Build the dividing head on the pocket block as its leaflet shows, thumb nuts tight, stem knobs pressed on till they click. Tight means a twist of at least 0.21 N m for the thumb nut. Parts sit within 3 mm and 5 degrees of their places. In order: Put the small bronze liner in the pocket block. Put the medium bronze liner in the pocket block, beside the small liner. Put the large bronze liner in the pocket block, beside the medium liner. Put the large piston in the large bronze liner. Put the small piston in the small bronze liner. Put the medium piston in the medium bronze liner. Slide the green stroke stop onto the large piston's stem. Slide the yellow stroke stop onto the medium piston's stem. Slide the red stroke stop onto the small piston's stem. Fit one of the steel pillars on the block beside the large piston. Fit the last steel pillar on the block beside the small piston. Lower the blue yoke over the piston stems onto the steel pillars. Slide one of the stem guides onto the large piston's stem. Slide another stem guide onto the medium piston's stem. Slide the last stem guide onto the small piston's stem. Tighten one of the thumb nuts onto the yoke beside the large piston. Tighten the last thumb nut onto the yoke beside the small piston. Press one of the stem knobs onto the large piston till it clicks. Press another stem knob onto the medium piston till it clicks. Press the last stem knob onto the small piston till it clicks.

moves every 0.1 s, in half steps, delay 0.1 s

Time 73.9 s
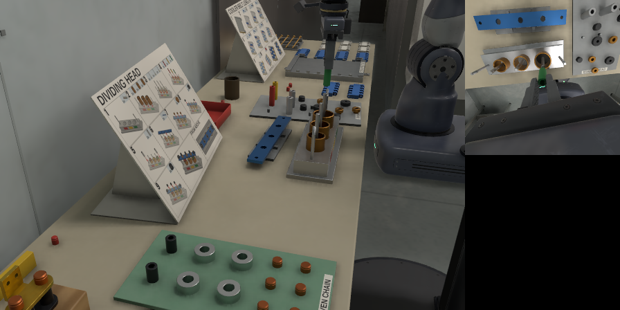C527 R557585545499600500512500599017e635492542

hold
hold
R502514501
R501528503
R499528502
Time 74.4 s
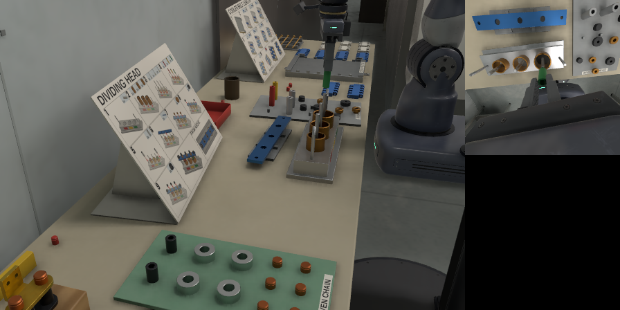C527 R557588545499600500512500599017e634492542

R500522500499500502500
R500524500
R501534503
R501546503
R500554500
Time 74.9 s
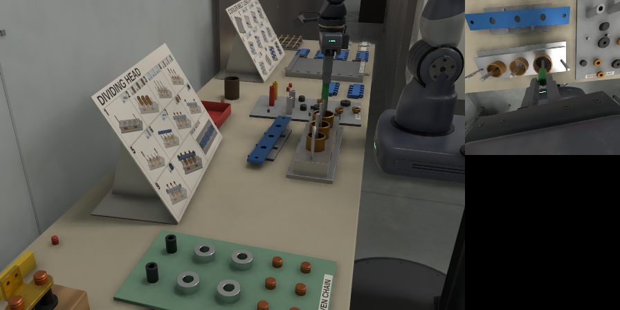C527 R557596545499600500512500599017e629491542

R500558500
R501560503
R501558503
R500554500
R500540500
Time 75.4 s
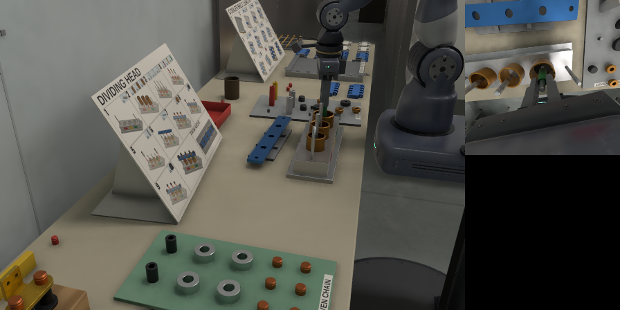C527 R556613545499600500512501599017e616492543

R502522501
R502510501
hold
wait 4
R502498501
hold
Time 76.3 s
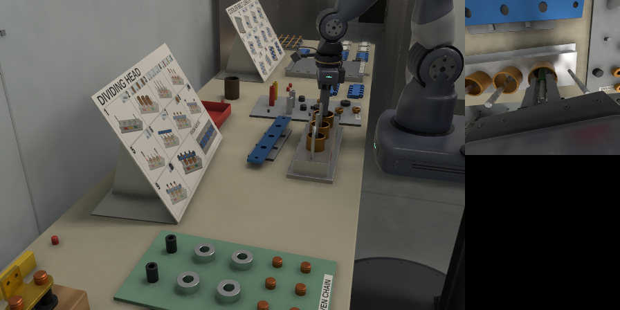C527 R556617545499600500512500599017e610493543

hold
hold
R500500500500500500510
R500500500500500500505
hold
hold
